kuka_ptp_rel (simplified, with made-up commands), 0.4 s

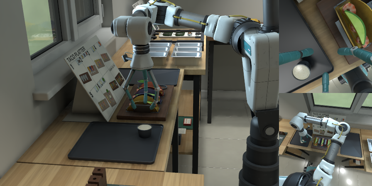R joints 109 28 -95 104 -79 89 52, 457 -11 89, 0 -1 -100, -92 -39 0, 60, tips 0 -36 200, 31 18 200, -32 19 199. Torso joints 277. Camera 384 1229 614, 6 -93 -36, -100 -5 -4

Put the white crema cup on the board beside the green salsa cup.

PTP_REL {A1 -1.99, A2 -9.40, A3 -0.52, A4 -5.52, A5 -1.34, A6 -1.82, A7 3.76}
